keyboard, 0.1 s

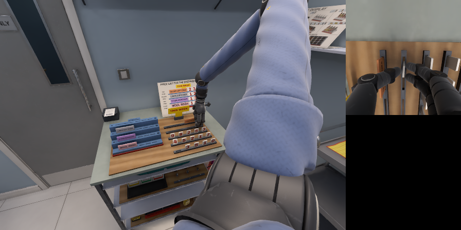R 186 605 808, 0 100 1, 25 1 -97, 11, tips 0 -17 176, 15 16 178, -15 16 178. Base. Head -51 33. Camera 1516, 0 56 83, 100 0 0

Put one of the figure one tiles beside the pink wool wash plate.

> x10
